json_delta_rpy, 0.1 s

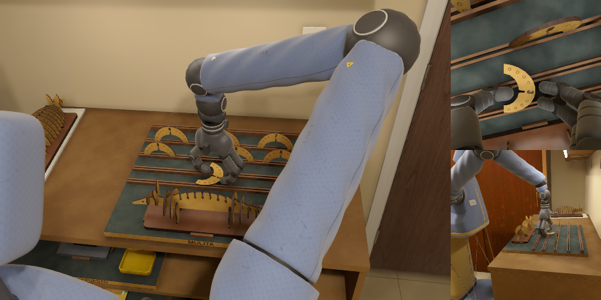R 739 -117 36, 1 0 -100, -33 -94 0, 42, tips 0 -33 159, 15 32 160, -15 32 160. Base. Camera -147 -307 905, 75 14 -65, 14 -99 -4

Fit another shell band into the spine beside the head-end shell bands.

{"arm": {"position": {"x": 0.2, "y": -0.4, "z": -0.9}}}
